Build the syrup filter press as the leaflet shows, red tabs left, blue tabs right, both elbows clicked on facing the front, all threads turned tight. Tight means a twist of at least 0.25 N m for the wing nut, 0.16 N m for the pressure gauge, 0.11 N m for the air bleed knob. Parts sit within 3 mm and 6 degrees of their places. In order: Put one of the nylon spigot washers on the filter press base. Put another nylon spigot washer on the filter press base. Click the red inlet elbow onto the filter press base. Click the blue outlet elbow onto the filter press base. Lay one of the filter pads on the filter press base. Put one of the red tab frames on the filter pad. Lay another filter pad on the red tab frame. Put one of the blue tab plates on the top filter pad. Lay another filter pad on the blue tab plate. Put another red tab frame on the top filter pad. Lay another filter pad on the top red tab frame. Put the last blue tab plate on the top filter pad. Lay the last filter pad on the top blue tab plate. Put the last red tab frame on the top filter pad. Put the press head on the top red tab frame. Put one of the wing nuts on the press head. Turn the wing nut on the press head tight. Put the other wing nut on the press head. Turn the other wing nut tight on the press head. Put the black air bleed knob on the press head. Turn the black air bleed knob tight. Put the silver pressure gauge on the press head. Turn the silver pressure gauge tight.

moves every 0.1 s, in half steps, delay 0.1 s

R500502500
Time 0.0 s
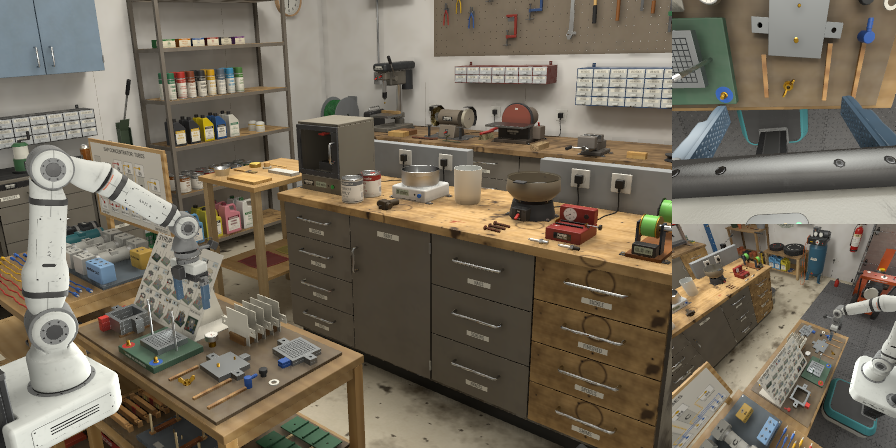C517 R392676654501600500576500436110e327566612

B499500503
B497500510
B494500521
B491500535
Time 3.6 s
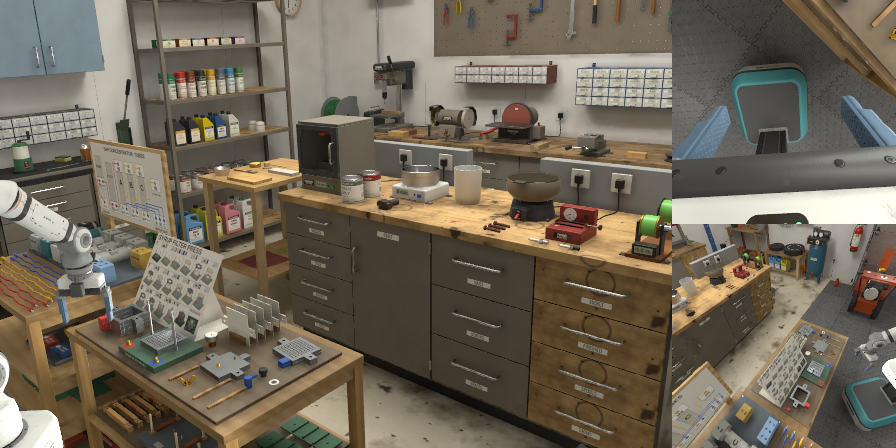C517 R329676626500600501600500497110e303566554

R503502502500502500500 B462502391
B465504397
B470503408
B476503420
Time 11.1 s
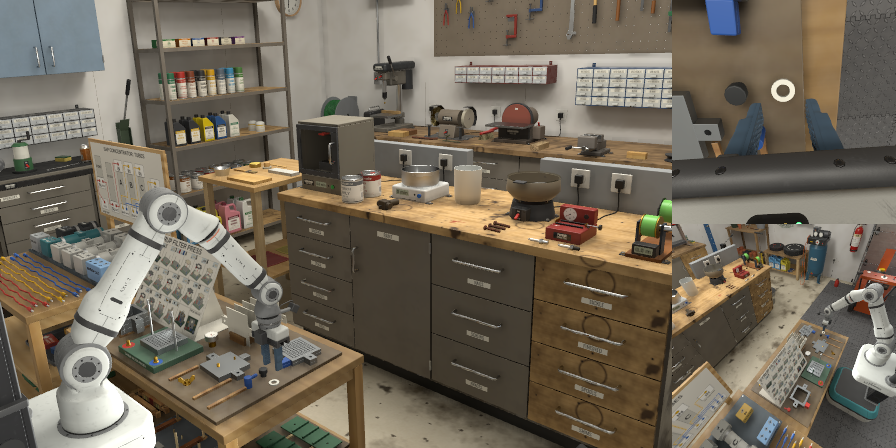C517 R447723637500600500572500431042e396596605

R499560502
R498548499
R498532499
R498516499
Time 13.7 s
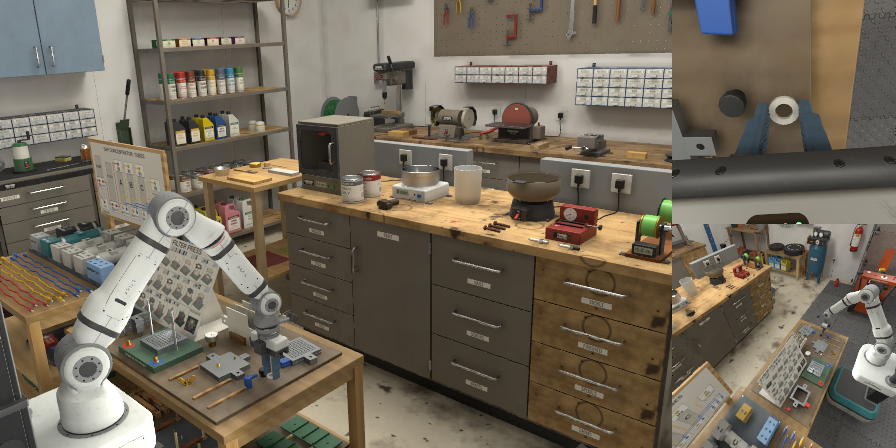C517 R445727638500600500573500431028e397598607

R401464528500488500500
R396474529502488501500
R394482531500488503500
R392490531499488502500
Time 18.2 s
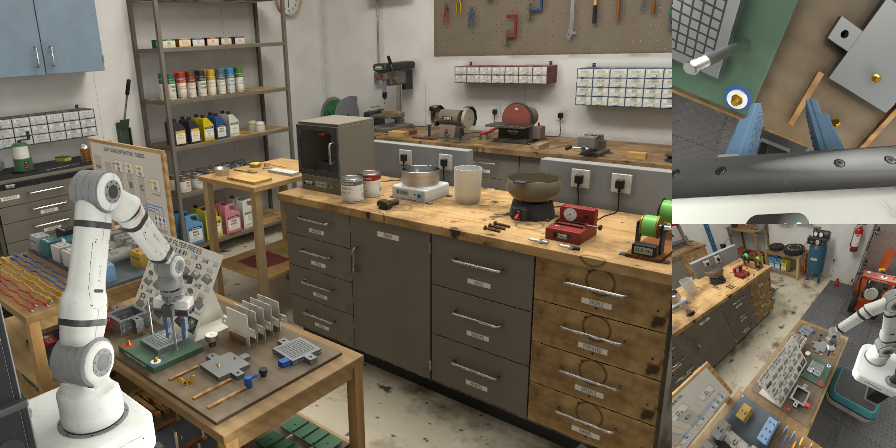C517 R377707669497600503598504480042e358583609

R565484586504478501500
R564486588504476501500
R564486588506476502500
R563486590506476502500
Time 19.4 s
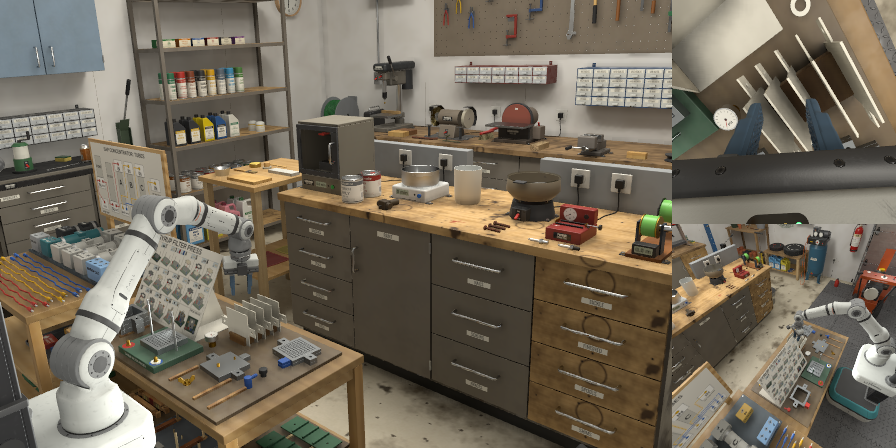C517 R417697723491599510595505532042e381612642

R520536590510476500500
R492560577508476499500
R469578562508474499500
R460584547508476499500
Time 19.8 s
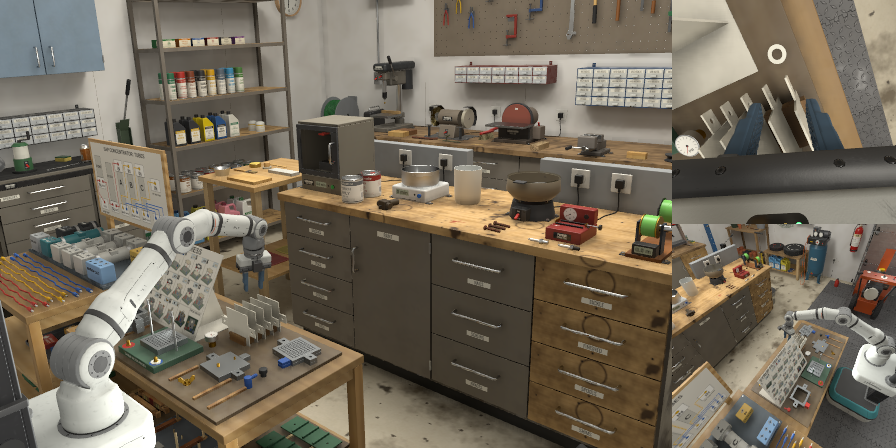C517 R421704739489598513588503547042e385626651

R468574529508484499500
R480558517506490499500
R492532507
R498514503
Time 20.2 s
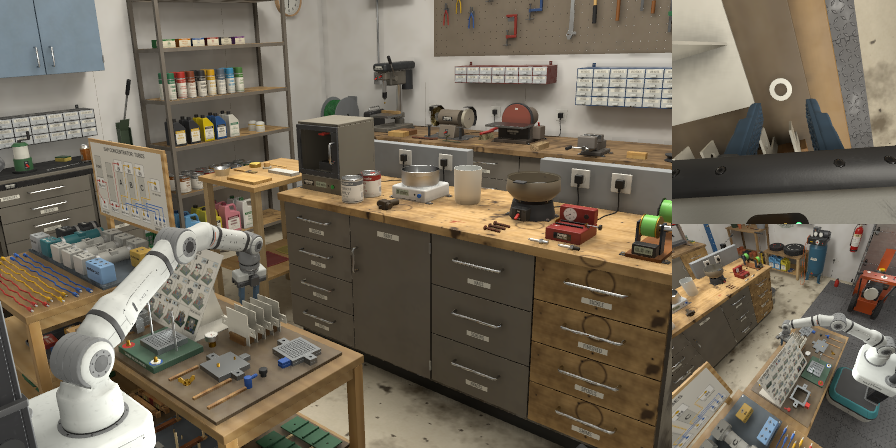C517 R414719746488598516581500559042e384636657

R500502500
hold
R500504500
R495518504
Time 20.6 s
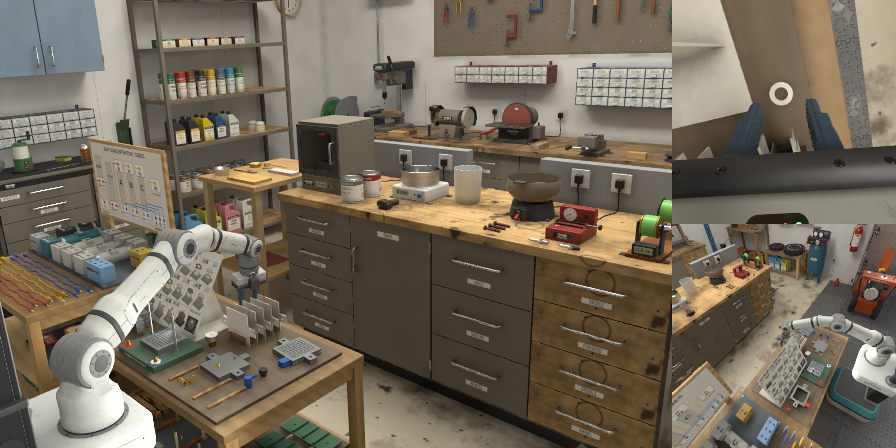C517 R414720747488598517581500558042e384636657

R491536506
R487554508
R488558509
R491546508
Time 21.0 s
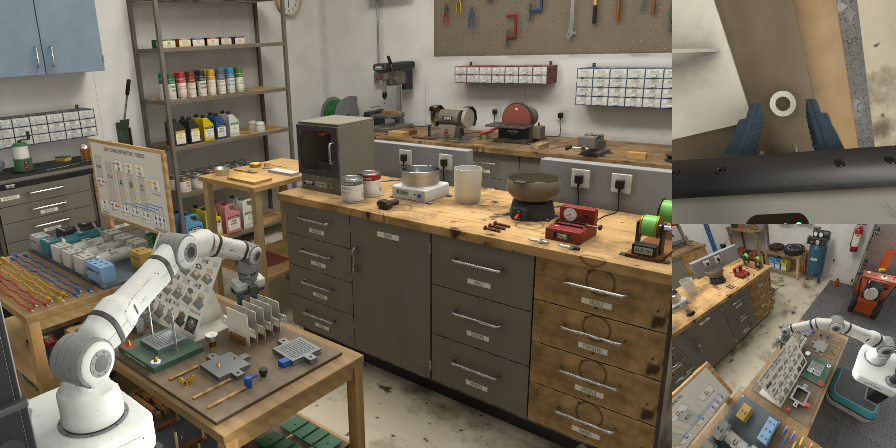C517 R412729748488598517581500558042e383641659

R494532505
R498514503
hold
R500504500
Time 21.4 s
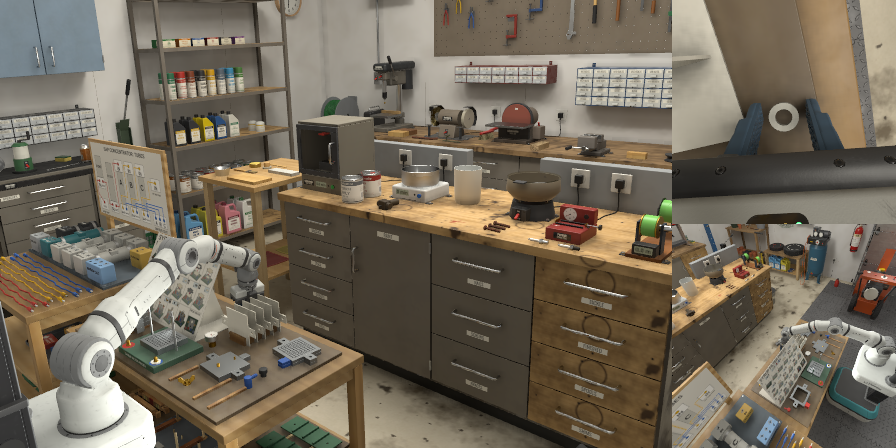C517 R411733749488598517581500558042e383643660

hold
R500504500500500500495
hold
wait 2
R498502499500500500495
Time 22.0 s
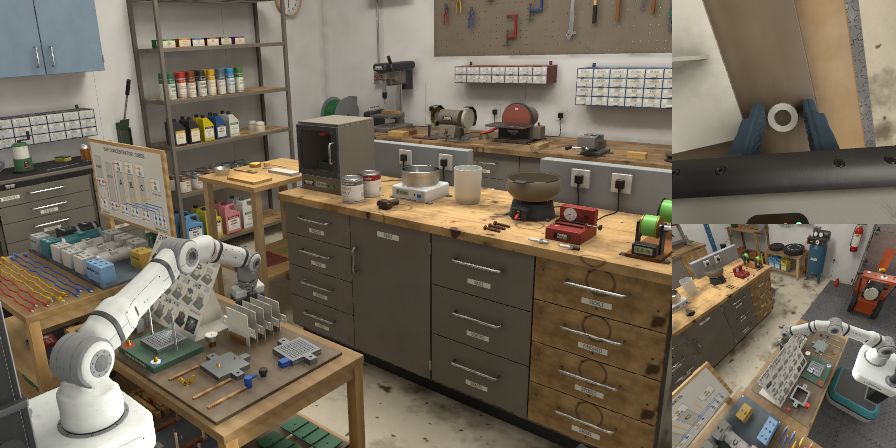C517 R412733749488598517581500558037e383643660

hold
R498502499500500500495
hold
R500502500500500500495
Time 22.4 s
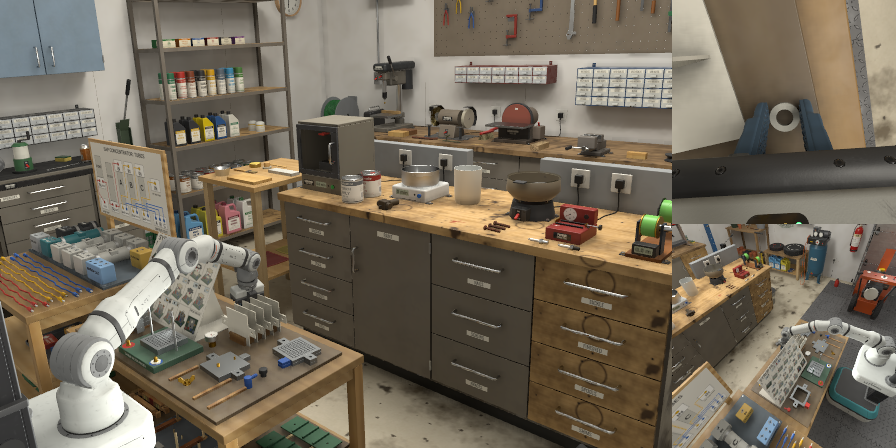C517 R411733749488598517581500558029e383643660

hold
R501500498
R504480495
R506458492
R507440490
R508436489
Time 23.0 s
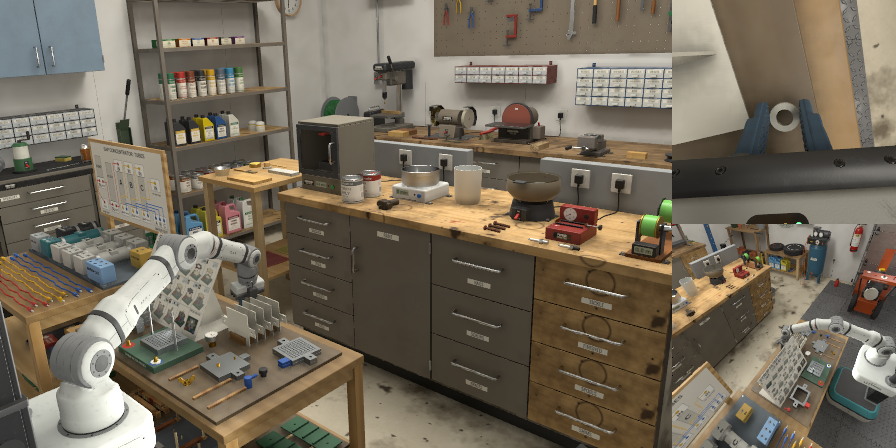C517 R412726748488598517581499558029e383638658

R508430489
R508426489
R512416487499500502500
R517412480
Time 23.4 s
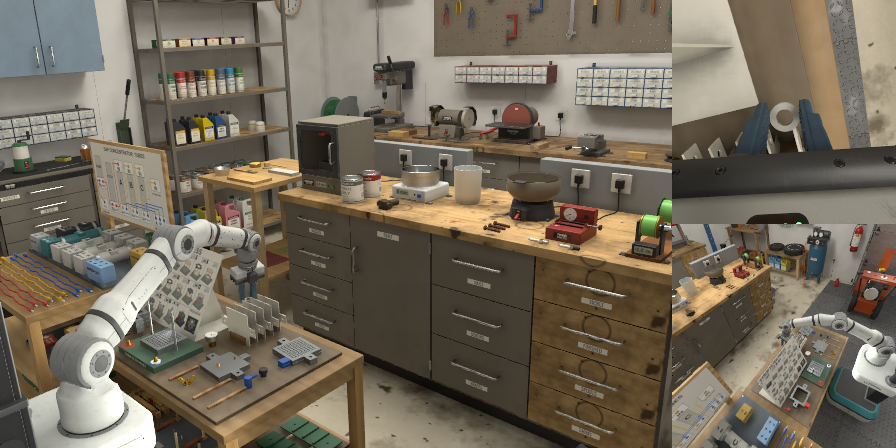C517 R414712746488598517581500558029e383632655

R529422454
R534444428
R514464408
R482478401
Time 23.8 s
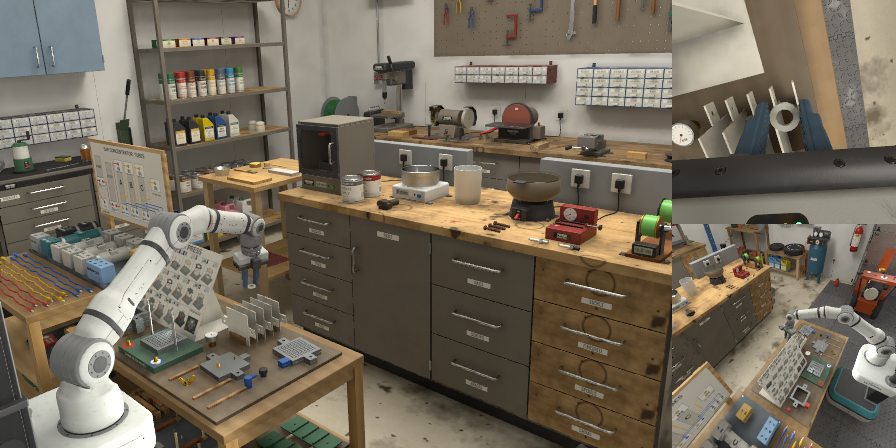C517 R420698735488598517581500558029e384621647

R452486404
R437492410
R424496418
R418498423
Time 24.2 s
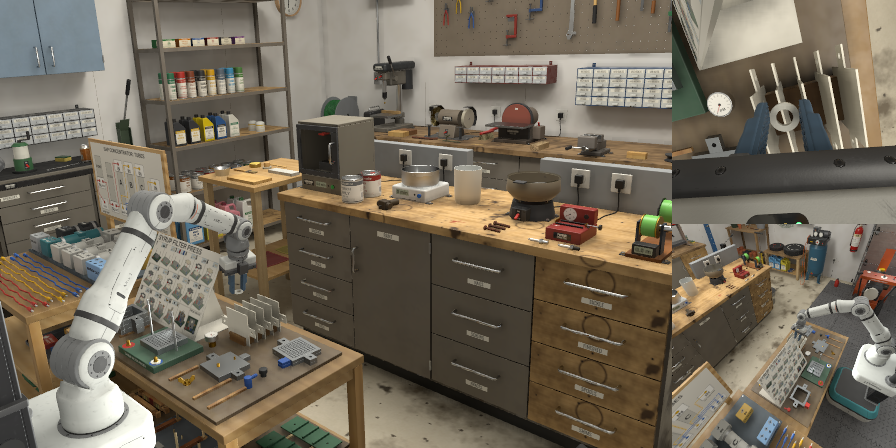C517 R409695716488598517581500558029e377602633

R412496431
R406496442
R402494451
R397494460
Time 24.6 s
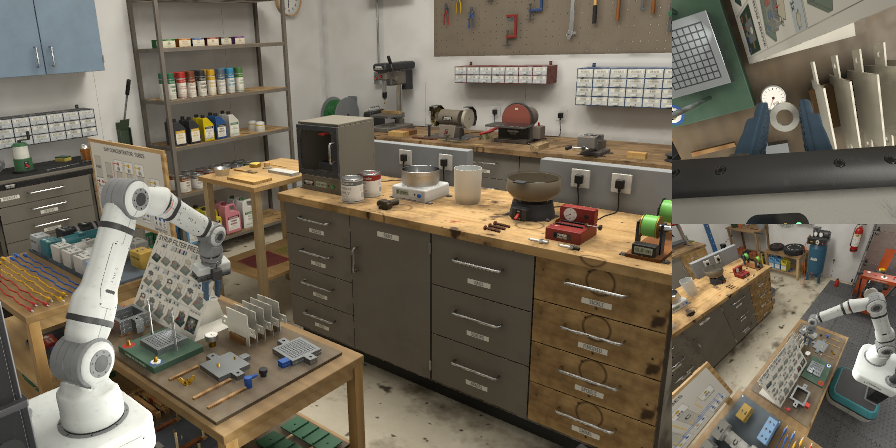C517 R391694702488598517581500558029e366590621

R393494470
R392494477
R393496480
R392500481
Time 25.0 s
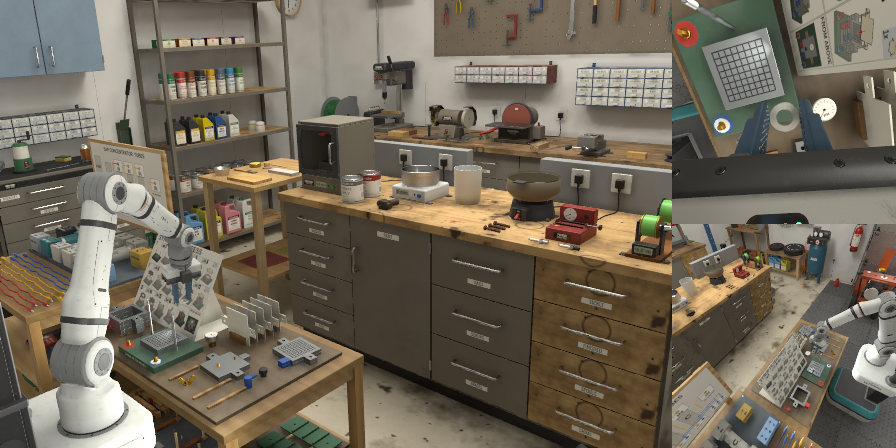C517 R366692696488598517581500558029e354583612

R392506481
R392512481
R394522478
R398534479
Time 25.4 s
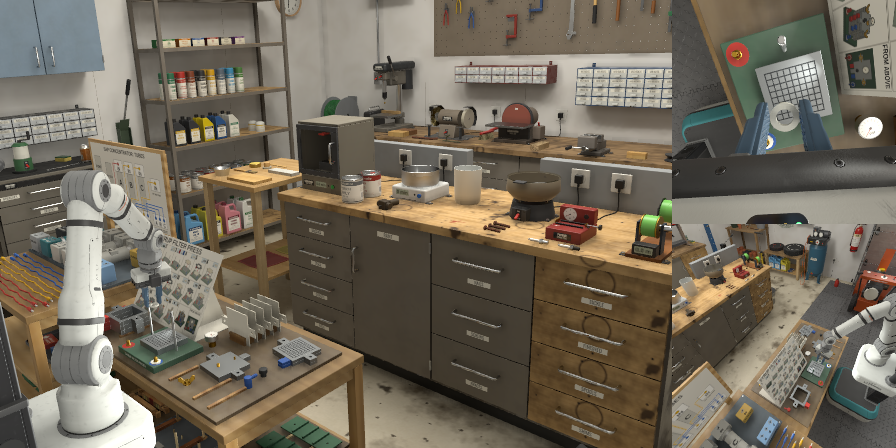C517 R343694692488598517581500558029e346581609

R407552488
R420568500500500500500
R440584517
R458592529
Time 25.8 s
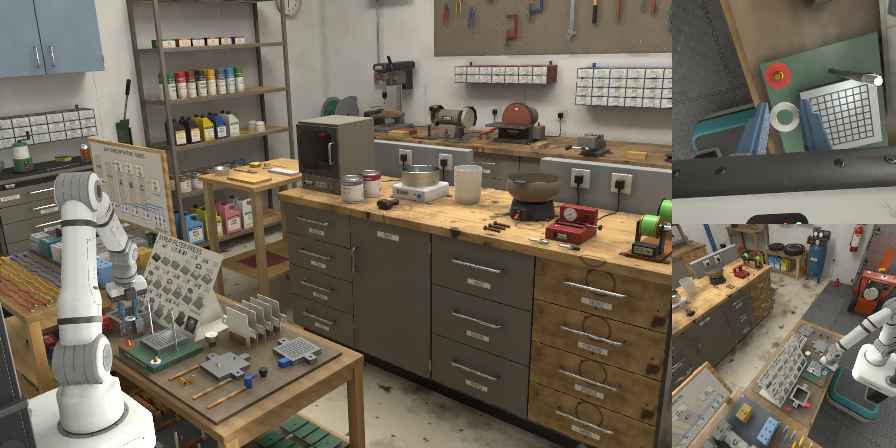C517 R327705691488598517581500558029e341583613

R477584528
R488564519
R497534508
R499514502
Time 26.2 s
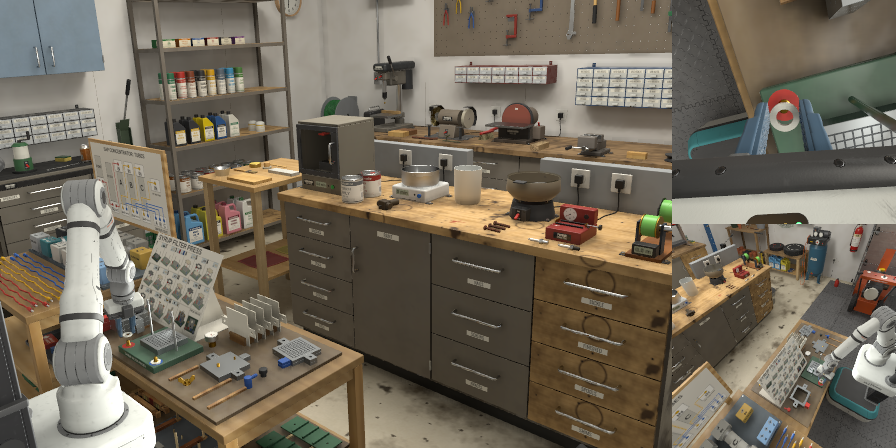C517 R323720696488598517581500558029e337592628

R500504500
hold
R500504500
R498518499
R498534499
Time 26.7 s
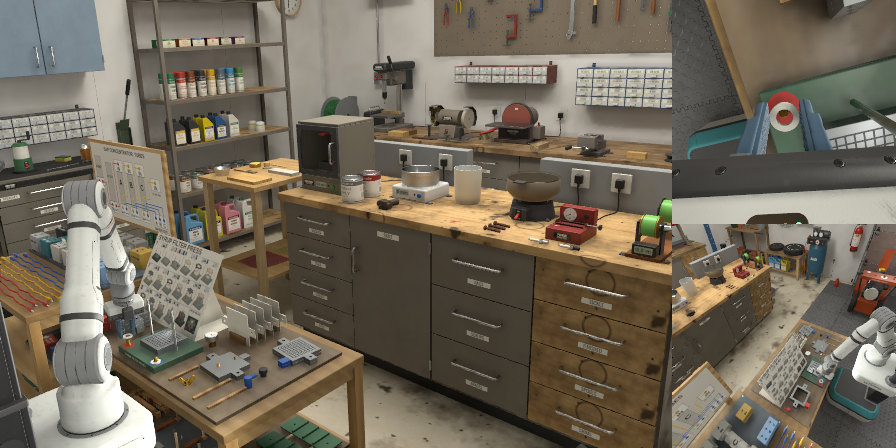C517 R322721697488598517581500558029e337592629

R498540499
R500536500
R500522500
hold
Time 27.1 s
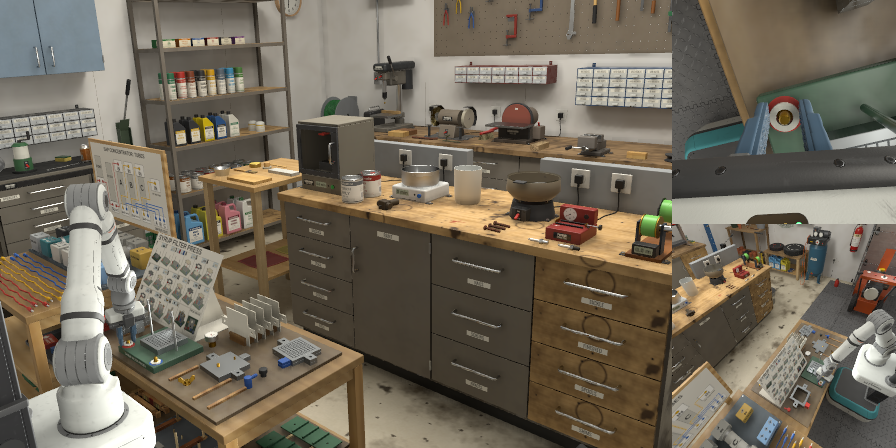C517 R322727696488598517581500558029e336595633

hold
R500504500500500500513
hold
hold
hold
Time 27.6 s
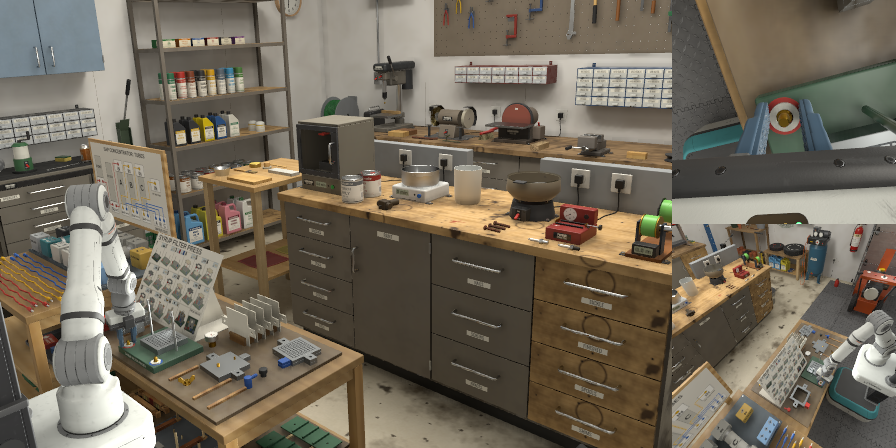C517 R322728696488598517581500558032e336595634

R500504500
hold
R500500500
R500482500500498500500
R498460503500492500500
